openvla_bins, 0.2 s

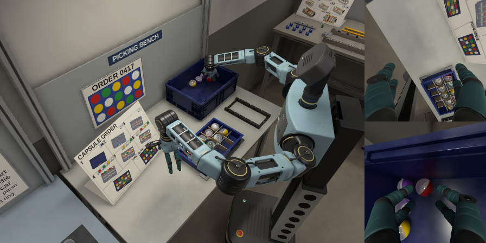R 189 -304 1780, 11 23 97, 76 60 -23, 43, tips 19 -30 131, 19 29 131, -19 29 131, -19 -29 131. L -55 151 1116, 0 69 72, -40 -66 64, 112, tips 18 66 131, 19 -66 131, -19 -66 131, -19 66 131. Base. Camera 1160, 0 -69 -72

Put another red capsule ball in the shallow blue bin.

128 128 128 128 128 128 97 128 128 128 128 128 128 128 128 128 128 128 128 128 128 128 128 128 128 255 128 128 128 128 128 128 128 128 128 128 128 128 128 128 128
